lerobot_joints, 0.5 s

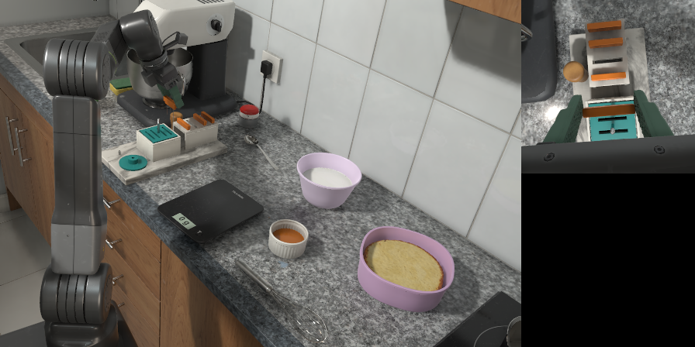R joints -61 25 67 -20 73 56, 444 420 174, 41 7 -91, 14 -99 -1, 55. Torso joints 335. Base. Camera -104 -773 808, 50 68 -55, 84 -53 11
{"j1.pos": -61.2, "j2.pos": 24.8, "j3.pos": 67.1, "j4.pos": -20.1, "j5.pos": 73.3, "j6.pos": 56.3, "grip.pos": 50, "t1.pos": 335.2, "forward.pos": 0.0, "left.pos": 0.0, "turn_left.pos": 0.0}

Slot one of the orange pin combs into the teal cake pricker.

{"j1.pos": -62.0, "j2.pos": 24.4, "j3.pos": 71.1, "j4.pos": -20.5, "j5.pos": 70.4, "j6.pos": 58.4, "grip.pos": 45, "t1.pos": 335.3, "forward.pos": 0.0, "left.pos": -0.1, "turn_left.pos": 0.0}
